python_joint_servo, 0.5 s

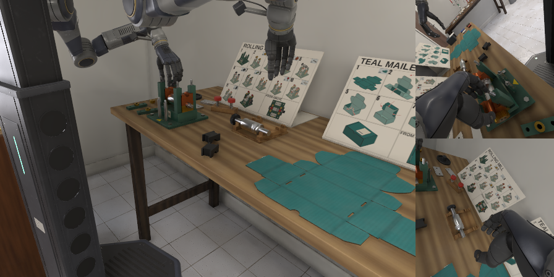R joints 107 98 -90 115 107 -50 -15, 374 -373 243, 0 1 -100, 94 34 1, 44, tips 15 17 124, 21 76 125, 4 76 125, -13 76 121, -27 78 109. L joints 39 55 -67 88 87 -94 -67, 433 99 141, 1 0 -100, 31 95 0, 45, tips 15 -17 124, 21 -76 126, 4 -78 125, -13 -77 122, -28 -79 109. Torso joints 585. Base. Camera -405 -717 411, 74 54 -41, 59 -81 0
right.servo_j([1.863, 1.719, -1.562, 2.008, 1.871, -0.881, -0.266])
right.gripper.move(0.044)
right.move_thumb(0.015, 0.017, 0.124)
right.move_index(0.021, 0.076, 0.125)
right.move_middle(0.004, 0.076, 0.125)
right.move_ring(-0.013, 0.076, 0.121)
right.move_little(-0.027, 0.078, 0.109)
left.servo_j([0.688, 0.966, -1.169, 1.529, 1.524, -1.633, -1.164])
left.gripper.move(0.045)
left.move_thumb(0.015, -0.017, 0.124)
left.move_index(0.021, -0.076, 0.126)
left.move_middle(0.004, -0.078, 0.125)
left.move_ring(-0.013, -0.077, 0.122)
left.move_little(-0.028, -0.079, 0.109)
torso.move(0.585)
base.move(0.000, 0.000, 0.000)

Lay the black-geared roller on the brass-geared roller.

right.move_ring(-0.013, 0.077, 0.122)
left.servo_j([0.664, 1.053, -1.112, 1.554, 1.600, -1.680, -1.083])
left.gripper.move(0.044)
left.move_middle(0.004, -0.076, 0.125)
